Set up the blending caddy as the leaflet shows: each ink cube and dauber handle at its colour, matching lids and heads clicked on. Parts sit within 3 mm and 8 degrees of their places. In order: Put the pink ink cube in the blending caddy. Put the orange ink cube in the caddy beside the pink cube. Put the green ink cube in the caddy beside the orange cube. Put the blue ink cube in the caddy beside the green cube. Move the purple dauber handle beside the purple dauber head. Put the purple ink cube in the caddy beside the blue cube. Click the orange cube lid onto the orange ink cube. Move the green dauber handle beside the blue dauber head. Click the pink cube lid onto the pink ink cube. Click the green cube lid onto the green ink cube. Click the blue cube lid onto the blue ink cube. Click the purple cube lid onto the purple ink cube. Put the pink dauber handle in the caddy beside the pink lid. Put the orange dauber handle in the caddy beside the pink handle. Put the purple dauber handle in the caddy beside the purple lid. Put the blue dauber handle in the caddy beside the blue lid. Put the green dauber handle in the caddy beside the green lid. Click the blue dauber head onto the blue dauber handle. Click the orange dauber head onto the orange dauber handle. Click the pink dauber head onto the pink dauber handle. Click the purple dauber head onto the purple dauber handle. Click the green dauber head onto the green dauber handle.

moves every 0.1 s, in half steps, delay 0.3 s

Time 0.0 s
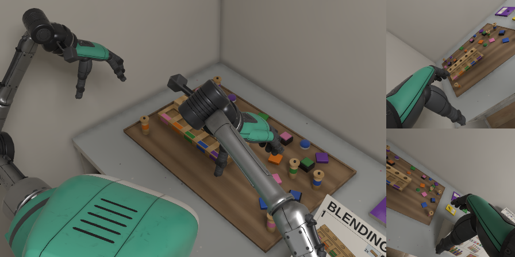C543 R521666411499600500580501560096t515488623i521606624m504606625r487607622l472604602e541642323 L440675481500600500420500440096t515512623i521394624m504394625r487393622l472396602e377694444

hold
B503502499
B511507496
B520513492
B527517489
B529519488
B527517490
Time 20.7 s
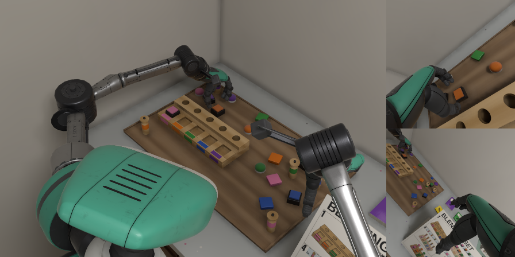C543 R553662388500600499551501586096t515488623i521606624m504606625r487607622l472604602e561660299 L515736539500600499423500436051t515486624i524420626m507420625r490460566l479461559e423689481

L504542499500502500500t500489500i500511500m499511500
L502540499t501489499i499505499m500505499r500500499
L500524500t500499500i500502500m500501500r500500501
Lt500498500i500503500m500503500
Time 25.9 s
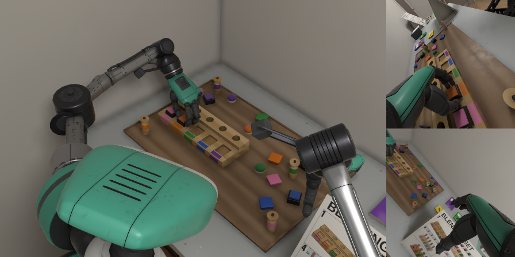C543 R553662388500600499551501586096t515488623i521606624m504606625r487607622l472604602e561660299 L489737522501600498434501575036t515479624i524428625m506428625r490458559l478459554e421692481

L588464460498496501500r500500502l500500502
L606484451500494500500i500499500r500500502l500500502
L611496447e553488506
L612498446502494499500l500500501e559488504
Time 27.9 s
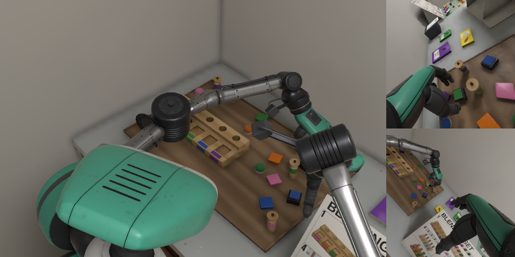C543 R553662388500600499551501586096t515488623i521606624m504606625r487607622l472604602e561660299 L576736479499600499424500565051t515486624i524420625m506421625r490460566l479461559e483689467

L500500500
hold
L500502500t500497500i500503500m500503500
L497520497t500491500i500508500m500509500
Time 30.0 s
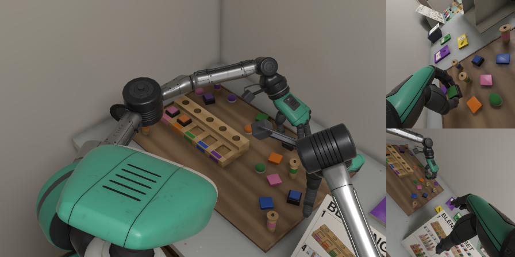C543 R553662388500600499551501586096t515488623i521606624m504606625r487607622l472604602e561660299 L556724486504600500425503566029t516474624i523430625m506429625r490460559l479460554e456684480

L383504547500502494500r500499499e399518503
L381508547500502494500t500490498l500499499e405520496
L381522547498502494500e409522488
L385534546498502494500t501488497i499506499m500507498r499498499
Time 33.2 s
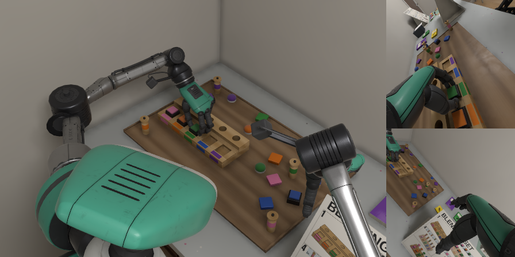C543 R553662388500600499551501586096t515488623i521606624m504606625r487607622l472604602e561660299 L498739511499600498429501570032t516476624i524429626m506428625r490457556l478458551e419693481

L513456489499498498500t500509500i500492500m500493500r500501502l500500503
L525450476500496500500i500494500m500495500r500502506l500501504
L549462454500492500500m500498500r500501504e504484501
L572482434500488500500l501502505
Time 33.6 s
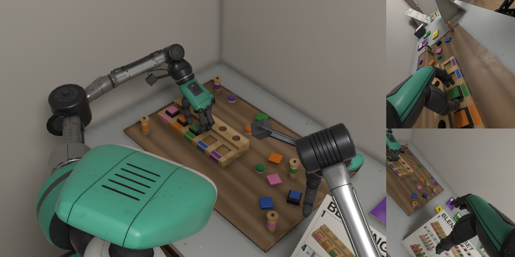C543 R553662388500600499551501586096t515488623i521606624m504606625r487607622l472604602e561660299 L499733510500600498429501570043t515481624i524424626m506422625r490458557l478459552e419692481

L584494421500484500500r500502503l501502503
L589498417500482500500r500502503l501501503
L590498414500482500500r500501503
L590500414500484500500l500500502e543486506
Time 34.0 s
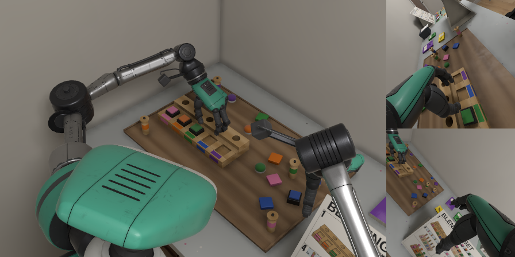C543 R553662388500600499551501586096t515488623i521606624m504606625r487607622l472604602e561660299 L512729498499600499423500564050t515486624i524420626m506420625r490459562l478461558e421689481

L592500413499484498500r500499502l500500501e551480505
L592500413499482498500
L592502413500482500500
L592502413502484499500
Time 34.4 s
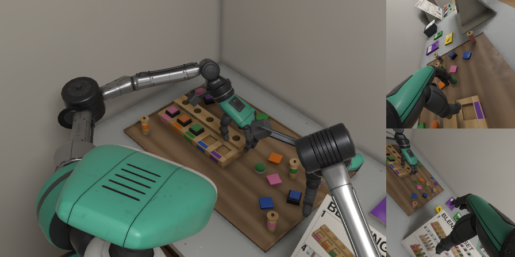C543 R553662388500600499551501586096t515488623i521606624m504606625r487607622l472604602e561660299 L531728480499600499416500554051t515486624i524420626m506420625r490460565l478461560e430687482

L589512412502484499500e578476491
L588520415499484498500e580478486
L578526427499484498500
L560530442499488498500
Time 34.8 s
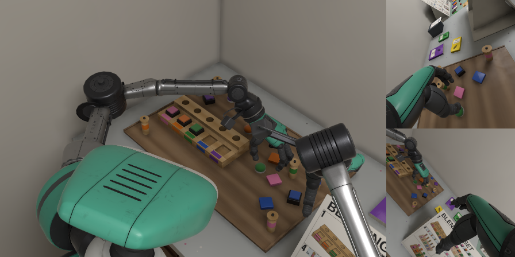C543 R553662388500600499551501586096t515488623i521606624m504606625r487607622l472604602e561660299 L549730462498600499410498543051t515486624i524420626m506420625r490460566l478461560e446683482

L536524466502492499500
L516516486
hold
L500502500499500498500
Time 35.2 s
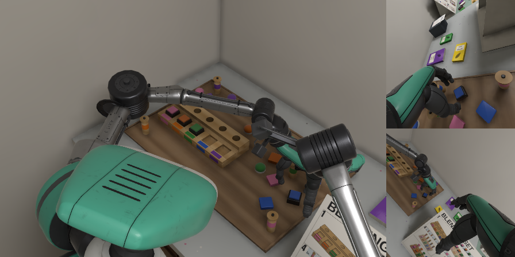C543 R553662388500600499551501586096t515488623i521606624m504606625r487607622l472604602e561660299 L562735449498600499406498535051t515486624i524420626m506420625r490460566l478461560e459681478

hold
hold
L496522501t500494500i500506500m500506500
L492544503502500499500t500489500i500511500m500511500
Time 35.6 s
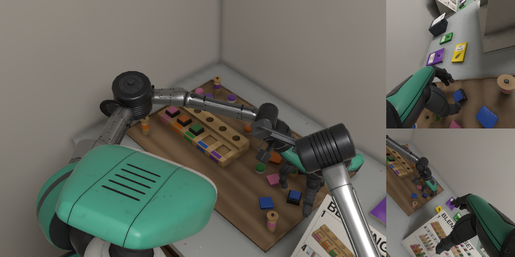C543 R553662388500600499551501586096t515488623i521606624m504606625r487607622l472604602e561660299 L563736449498600499406499535051t515486624i524420626m506420625r490460566l478461560e459681478

L494542502t500489499i499505499m500505499r500500499l501500499e499510503
L498524501t499500500i500502500m500501500r500500501l501500500e502498499
Lt499499500i500503500m500503500e502498499
L499502498t501490498i500507499m500507499r500500499
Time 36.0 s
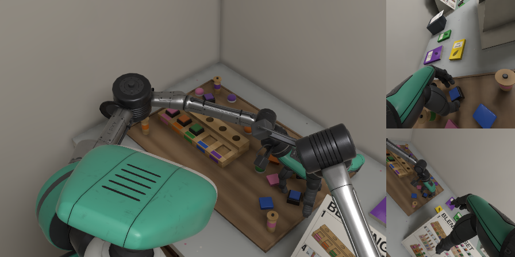C543 R553662388500600499552501586096t515488623i521606624m504606625r487607622l472604602e561660299 L562743449499600500406499535033t516477624i524429625m506429625r490460566l479461559e459683479

Lt503472491i498515496m499514495r500500497l500500498
L498498501t504462485i498519494m499518493
L495486504t503469489i498516495m499515494r500500497l501500497
L489470510500502500500t502474491i499515496m500514495r500500497
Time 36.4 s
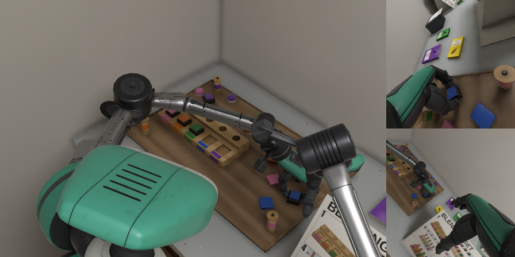C543 R553662388500600499551501586096t515488623i521606624m504606625r487607622l472604602e561660299 L562744449499600500406499535029t515475624i524431625m506431625r490460565l479461559e459683479

L470446528501508497500t502478493i499512497m500511496l501499497
L447428549502512495500t501483496i499509498m500508498r500500497
L425428568502518493500t500487497i499507498m500506498l500500498
L412444579501522491500t500491498i499505499m500505499r500499497l500500498e409510512
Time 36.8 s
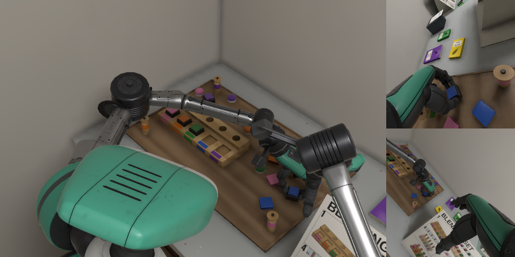C543 R553662388500600499551501586096t515488623i521606624m504606625r487607622l472604602e561660299 L559738452499600500407499537028t515474624i524431625m506431625r490460562l479461556e455682480

L407470585501524491500t500493498i500504499m500504499l500500498e407518506
L407488585502524493500t501494499i500503500r500499498l500499498e415522501
L405498585500524494500t501493499r500499498
L405502585499524492500t501489498i499505499m500505498l500499499
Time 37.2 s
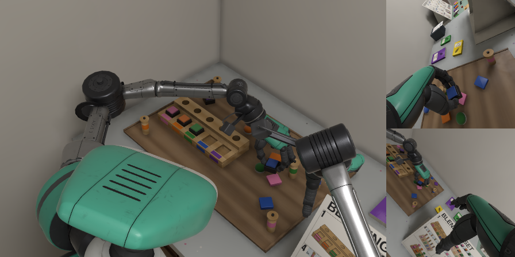C543 R553662388500600499551501586096t515488623i521606624m504606625r487607622l472604602e561660299 L543726467506600501414505550030t515476624i524431625m507431625r490459558l479460553e436685482

L405510585499524492500r499499499l500499499
L407518585500522494500i499506499m500506499r499499499
L414526580500522494500
L423532570500520494500
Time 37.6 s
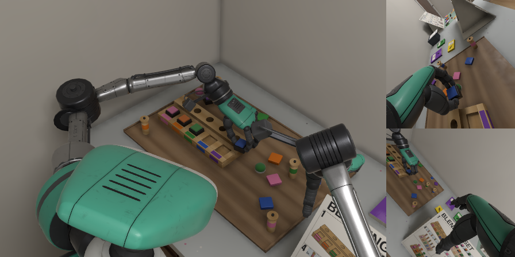C543 R553662388500600499551501586096t515488623i521606624m504606625r487607622l472604602e561660299 L524727485513599499424510564030t515476624i524431625m507431625r490459557l478459552e421690481

L446528549499514496500t500490498i500505499m499505498r500499500
L469520526499506498500t500492499i500504499m499504499
L489510510t500494499i500503499m500503499
Lr500500501l500500501
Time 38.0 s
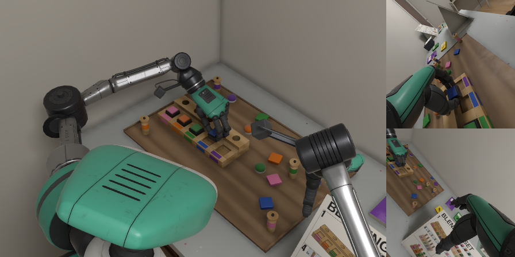C543 R553662388500600499551501586096t515488623i521606624m504606625r487607622l472604602e561660299 L509732499518598497434515574030t515476624i524431626m507431625r490458556l478458551e415693480

L500498500501502502500t500495499i499502499m500502499r500500502
Lr500501502l501501502
Lr500501502l501501502
L499502498t501492499i500504500m500504499
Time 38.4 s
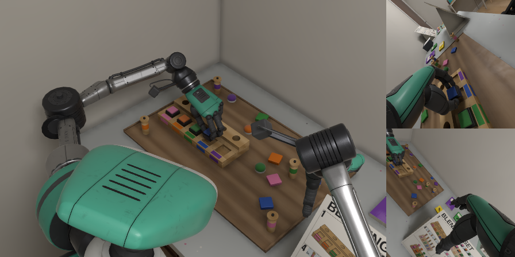C543 R553662388500600499551501586096t515488623i521606624m504606625r487607622l472604602e561660299 L507734501518598496435515574030t515477624i524431625m507431625r490458557l478458552e415694480

L499510496502498499500t501489498i500505500m500505499r500499499l500500499
L497518497504496499500i500505499r500499498l500499498
L493516498t501491498
L491508499503500501500t501493499i499503499m500504499
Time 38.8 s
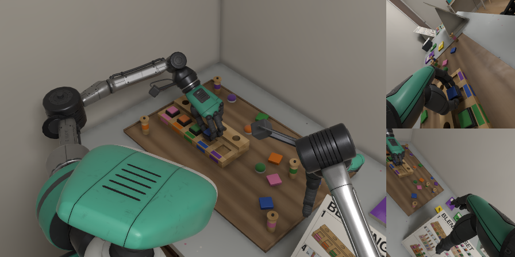C543 R553662388500600499551501586096t515488623i521606624m504606625r487607622l472604602e561660299 L507734500518598497435514574030t515476624i524431626m506431625r490458559l479459553e415694479

L496506499501500508500t501495499m500503499
L502510499500500517500t500496499i500502500m500502499r500500501l501501501
L508514499500500523500r500501502l501501502e534488511
L510512498500500523500r500501503
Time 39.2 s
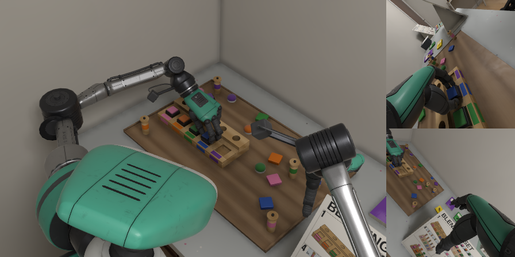C543 R553662388500600499551501586096t515488623i521606624m504606625r487607622l472604602e561660299 L506737500516599499434512574030t515476624i523431625m507431625r490458557l478458552e413694479

L506508500501500515500t501494499i500503499m500503499r500500501
L502506499500500506500t501492499i499504499m499504499
Lt501490498i499504499m499505499r500499498l500499499
L500504500t501489498i499505499r500499497l500499498
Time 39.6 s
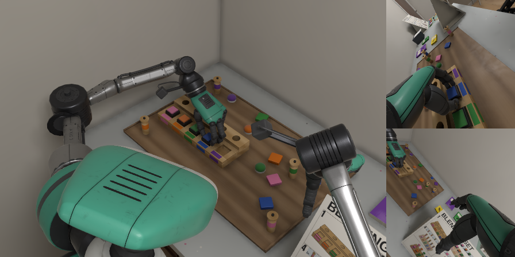C543 R553662388500600499551501586096t515488623i521606624m504606625r487607622l472604602e561660299 L507739500502600499433502574031t515477624i524431626m507431625r490458560l479459554e420692481

Lt501491498i500504499m500504499r500500498l500500499
Lt500497500i500501500m500501500r500500501l500501500
L500502500t500501500i500499500m500499500l500500501
L500500500t500502500i500498500m500498500r500500502l500500501
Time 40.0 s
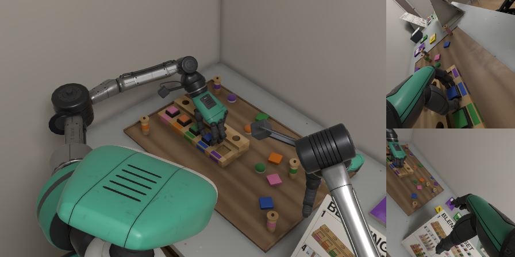C543 R553662388500600499551501586096t515488623i521606624m504606625r487607622l472604602e561660299 L507739500501600500433501574030t515477624i524432625m506431625r490458557l478459552e420692481

L500498500t500502500i500498500m500498500
L500486500t500503500i500497500m500497500
L501470502499498498500t500507500i500494500m500494500r500501501l501500501
L503444514500490500500t500506500i500494500m500494500r500502503l500500502
L504426528500478500500t500504500i500495500r500502503
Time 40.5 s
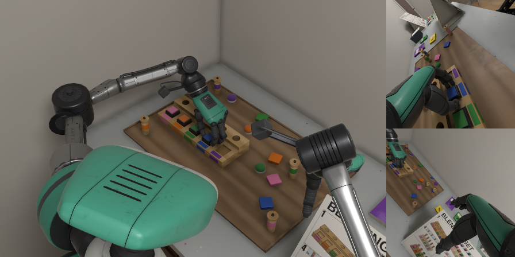C543 R553662388500600499551501586096t515488623i521606624m504606625r487607622l472604602e561660299 L507738500501600499433501574034t515478624i524429625m506429625r490458559l478459553e420692481

L505428549500460500500r500502503
L507442568500446500500r500500502l500500502
L507466578501438502500r500500502
L508486582501436502500r500500502e504488501
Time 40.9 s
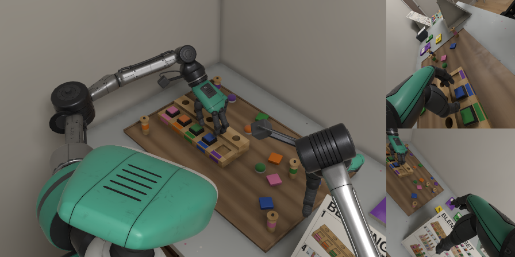C543 R553662388500600499551501586096t515488623i521606624m504606625r487607622l472604602e561660299 L508726504501600500425501566046t515484624i524423625m506423626r490460562l478459555e421690481

L508498582503434501500r500500502l501502503e504490501
L508498582502434499500e507490502
L508500582502434499500l500500501
L510500581502434499500l500500501
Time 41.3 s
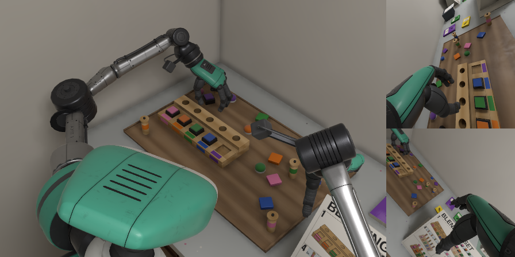C543 R553662388500600499551501586096t515488623i521606624m504606625r487607622l472604602e561660299 L510720521500600499404500527047t515485624i524422625m506422626r490460565l478459557e422687481

L510504581503436501500
L508508582501436502500
L508514582501434502500
L508522582503434501500
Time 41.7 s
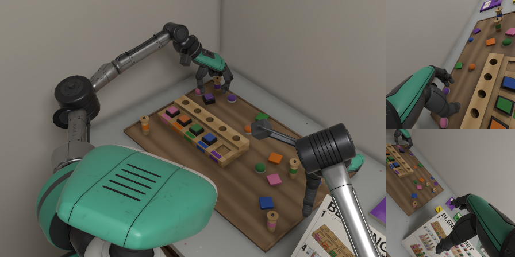C543 R553662388500600499551501586096t515488623i521606624m504606625r487607622l472604602e561660299 L512720538500600499402500479047t515485624i524422625m506422626r490460566l479461559e427686482

L510528579503436501500
L508530574503442501500e567492497
L507524555503456501500e557498494
L505512537504470501500e541502496
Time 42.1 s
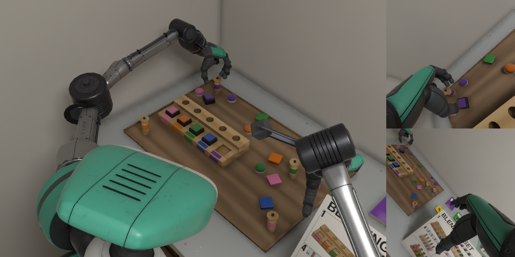C543 R553662388500600499551501586096t515488623i521606624m504606625r487607622l472604602e561660299 L514723555500600498422499437047t515485624i524422625m506422626r490460566l479461560e438685482

L502508518503484501500
hold
hold
hold
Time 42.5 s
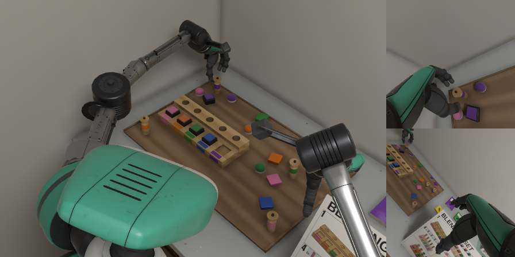C543 R553662388500600499551501586096t515488623i521606624m504606625r487607622l472604602e561660299 L516728565500600499444499417047t515484624i524422625m506422626r490460566l479461560e448685482

L502520499501500497500t500497500i500503500m500503500
L504540499t500492500i500509500m500509500
L504550499t500488500i500512500m500512500
L502546499t500489500i500512500m500513500
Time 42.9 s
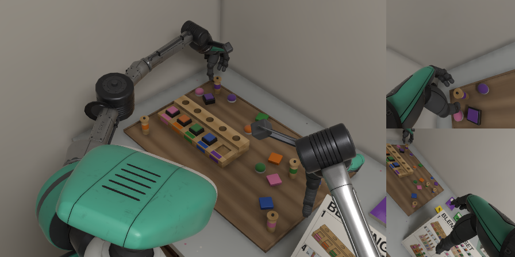C543 R553662388500600499551501586096t515488623i521606624m504606625r487607622l472604602e561660299 L516728566499600499445499417047t515484624i524422625m506422626r490460566l479461560e447685482

L499534498t500490500i500506500m500506500
L499518498t500498500i500505500m500504500
Lt500497500
L500500500t501496499i500503499m500504499
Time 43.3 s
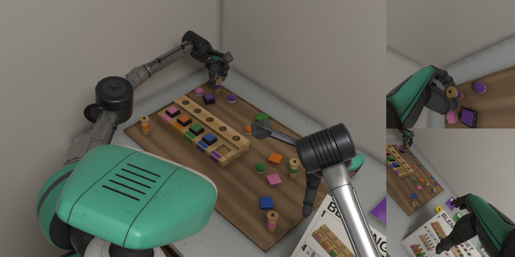C543 R553662388500600499551501586096t515488623i521606624m504606625r487607622l472604602e561660299 L517738565500600499445499417022t515473624i524435626m506436626r490460566l479461560e446689482

Lt502484495i499508497m500509496r500499498l500500498
Lt503475490i498512495m500513493r500500497l501500497
Lt502480492i498510496m500510495
L499496498t501481494i498510497m499510496r500500497l501499497
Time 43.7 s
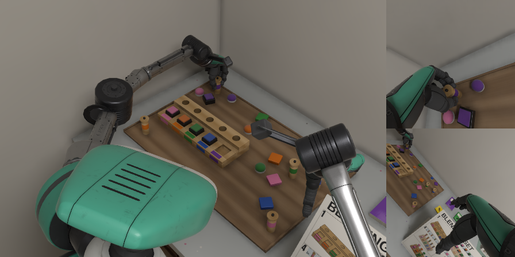C543 R553662388500600499551501586096t515488623i521606624m504606625r487607622l472604602e561660299 L517740565500600499445500417016t515470624i524438625m506438626r490460566l479461560e446689482

L504486488500504500500t501482494r500500497
L509472473500508500500t501483494l500500498
L522456443498514501500t501485495i498509497m500509496r499500497l500500498
L531448416498520501500t501487496i499507498m500507497l500500498e455470499
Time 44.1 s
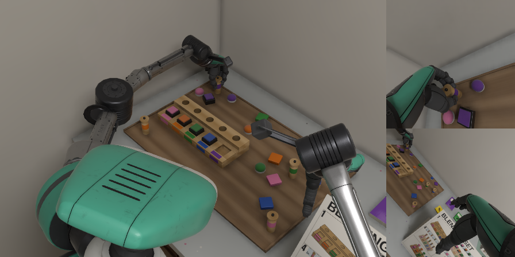C543 R553662388500600499551501586096t515488623i521606624m504606625r487607622l472604602e561660299 L517739565500600499444500417014t515468623i524439625m506439625r491460562l479460556e445689482

L536472400496526501500t501488497m500506498r500499497l500499498e454480497
L534506400496526501500t500489497i499506498r500499498l500499498e463494498
L526528425496520501500t500490497
L516530451498512501500t500491498i499505499m500505498r500499499l500499499
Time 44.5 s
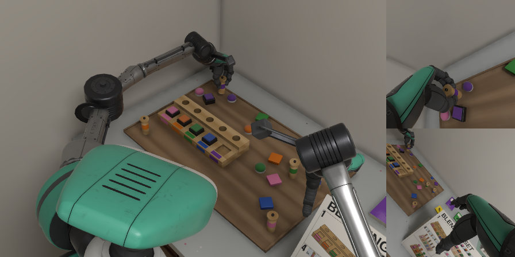C543 R553662388500600499551501586096t515488623i521606624m504606625r487607622l472604602e561660299 L522730552500600499435499424014t515468624i524439625m506439625r490460559l479460553e437684482

L507522478498506501500t500492498i499504499l500499499
L504506492m500504498r500499499
Lt500492498r499499499
Lt500493498i500503499r499499499
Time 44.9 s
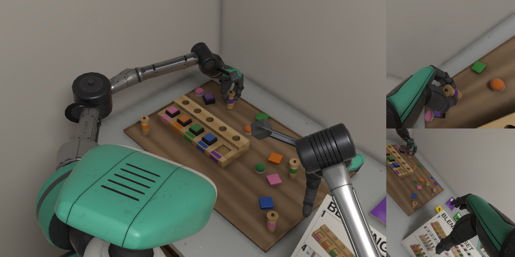C543 R553662388500600499551501586096t515488623i521606624m504606625r487607622l472604602e561660299 L526736538498600498426498433015t515469624i524439625m506439625r490459557l478459552e433685482

Lm500503499
Lr500499500
L500506500
L497514499499500496500t500492498i499504499m500504498
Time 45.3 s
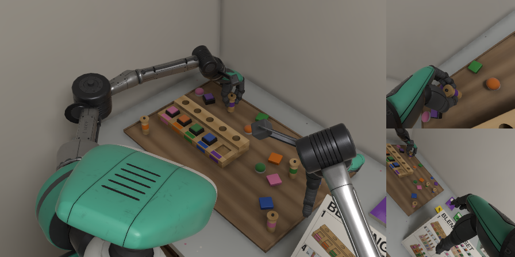C543 R553662388500600499551501586096t515488623i521606624m504606625r487607622l472604602e561660299 L526736537499600498426497433015t515469624i524439625m506439625r490458556l478458551e433685482

L497520499
L497520499
L498514501
hold
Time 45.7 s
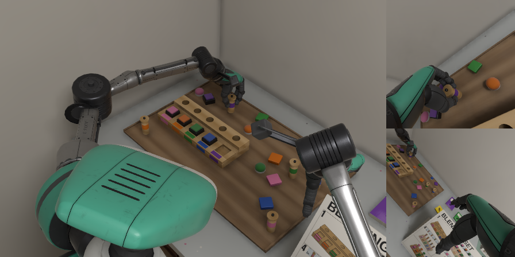C543 R553662388500600499551501586096t515488623i521606624m504606625r487607622l472604602e561660299 L526738537500600497426498433015t515469624i524439625m506439625r490457556l478458551e433686482

Lt501491498
L500504500
hold
Lt500495499i499502500m500502500
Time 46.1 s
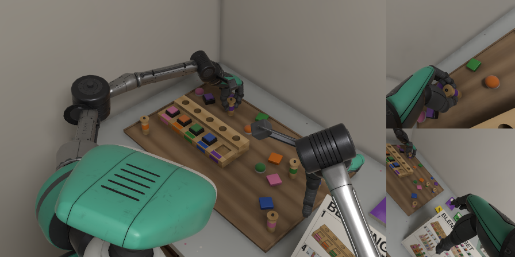C543 R553662388500600499551501586096t515488623i521606624m504606625r487607622l472604602e561660299 L526740537501600497426499433015t515469624i524439625m506439625r490457556l478458551e432687482

L498502501t500500499i500500501m500500501
L498500501t500501500i500499500m500499500
L500500500t500502500i500498499m500498499
L500494500t500502500i500498499m500498499
L499488498502500499500t500503500i500497500m500497500
L499478498t500508500i500491500m500491500r500501502l501502502
L500472500t500513500i500486500m500486500r500502506l500501503
L501460502t501512500i500486500m500486500r500501505l501502506
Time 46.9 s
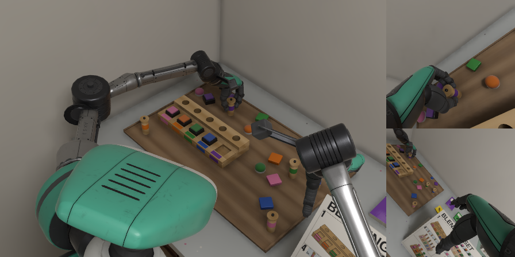C543 R553662388500600499551501586096t515488623i521606624m504606625r487607622l472604602e561660299 L526739538500600497426498433020t514472624i524437625m506437625r490457556l478458551e432687482

L499446503500502500500r500501503
L485448512500510500500r500500502l500500503
L465468532500524500500r500500502l500500502
L444500552500540500500r500500502l500500502
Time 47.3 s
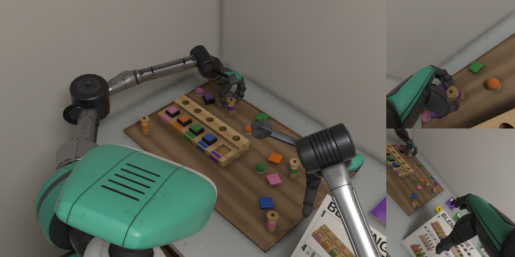C543 R553662388500600499551501586096t515488623i521606624m504606625r487607622l472604602e561660299 L526733538501600498426499433047t515484624i524422625m506422625r490459561l479460556e432685482

L430534566501552502500r500500502
L433548561503548501500r500500502
L450542544504536499500
L473526525502522499500r500501501
